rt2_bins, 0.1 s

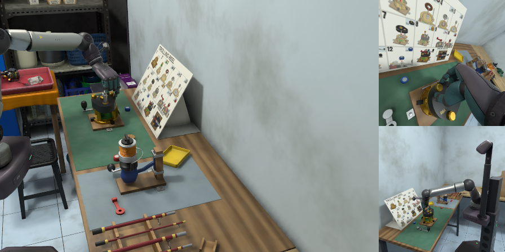R 395 462 125, 0 0 -100, 84 -54 0, 17, tips 15 24 124, 15 70 125, 6 43 74, -10 40 65, -22 39 58. Base. Camera 639 -1053 794, 5 88 -48, 100 -5 3

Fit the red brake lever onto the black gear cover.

0 128 128 133 128 128 128 209 128 128 128 128 128 128 128 128 128 128 128 128 128 128 128 128 128 128
